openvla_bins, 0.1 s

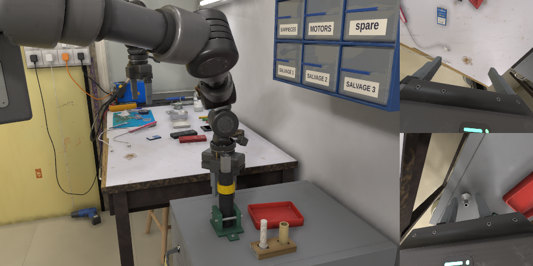R 66 168 932, 3 96 29, 85 13 -51, 41. L -206 -123 1186, 3 96 29, 55 23 -80, 110. Base. Camera 460, -3 -96 -29

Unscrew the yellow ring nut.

127 116 124 128 130 128 94 128 128 128 128 128 128 255 128 128 128
